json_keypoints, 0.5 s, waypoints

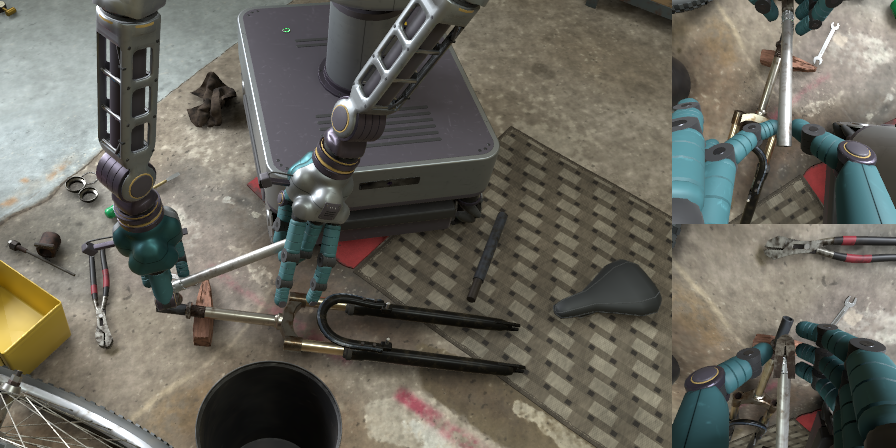R 456 -502 139, -2 9 -100, -100 -8 2, 35, tips 0 -33 232, 37 30 235, 0 31 235, -37 30 235. L 447 -256 218, 3 -37 -93, -100 -5 -1, 12, tips 0 23 231, 37 -136 228, 0 -18 234, -37 -124 232. Camera 1372 -421 1402, -62 18 -76, 20 98 7
{"right": {"points": [458.9, -513.2, 258.9, 483.6, -500.2, 139.0, 428.7, -504.4, 139.8], "thumb": [0.0, -32.7, 231.9], "index": [36.8, 30.1, 234.5], "middle": [0.0, 30.7, 234.7], "ring": [-36.8, 30.0, 234.7]}, "left": {"points": [444.1, -211.7, 329.0, 431.2, -256.9, 217.4, 463.4, -255.2, 217.6], "thumb": [0.0, 22.9, 230.6], "index": [36.8, -136.5, 227.8], "middle": [0.0, -17.7, 233.7], "ring": [-36.8, -124.0, 231.8]}}

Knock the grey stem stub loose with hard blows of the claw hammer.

{"right": {"points": [455.5, -512.3, 251.2, 478.7, -499.7, 131.7, 430.7, -503.4, 131.7], "thumb": [0.0, -27.2, 231.9], "index": [36.9, 24.6, 234.5], "middle": [0.0, 24.7, 234.7], "ring": [-36.9, 24.0, 234.7]}, "left": {"points": [444.4, -211.8, 329.3, 437.5, -257.1, 217.9, 457.7, -255.9, 218.1], "thumb": [0.0, 5.8, 223.7], "index": [36.9, -142.3, 223.8], "middle": [0.0, 8.9, 221.0], "ring": [-36.9, -123.9, 231.8]}}
